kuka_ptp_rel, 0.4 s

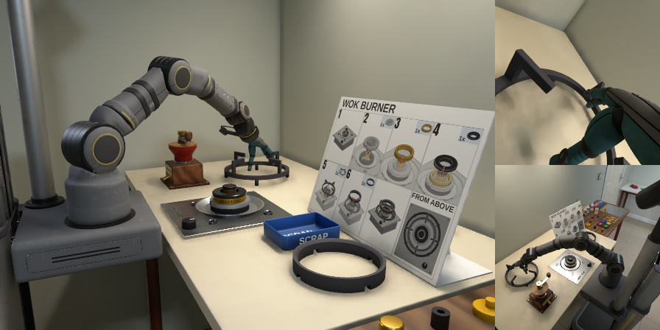R joints -27 50 8 70 -26 26 28, 586 321 900, 1 1 -100, 93 37 1, 81, tips 12 -2 104, 22 110 92, 2 105 103. Torso joints 542. Base. Camera 31 -932 1222, 37 90 -23, 92 -38 -1

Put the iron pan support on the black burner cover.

PTP_REL {A1 0.06, A2 0.02, A3 0.01, A4 0.04, A5 0.00, A6 -0.06, A7 -0.04}
SET_index({index_x -0.1, index_y 1.6, index_z -1.3})
SET_middle({middle_x -1.8, middle_y 1.8, middle_z -1.0})
